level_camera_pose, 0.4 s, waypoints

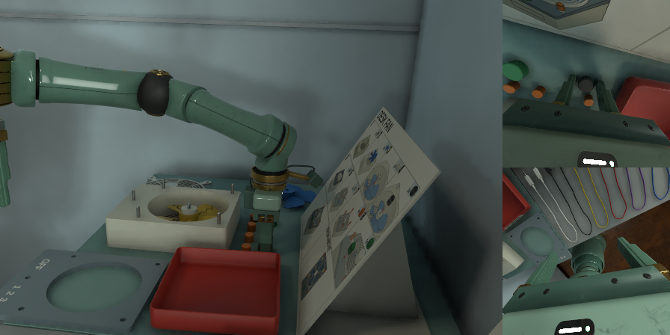R -293 191 401, 0 100 0, -37 0 -93, 110. L 43 410 776, 0 100 0, -12 0 -99, 39. Base. Camera 1205, 1 31 95, 100 -3 0
R427548350500600500463500407110 L511603444500600500488500401039 B500500500

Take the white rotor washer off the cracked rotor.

L510598444500600500489500401039
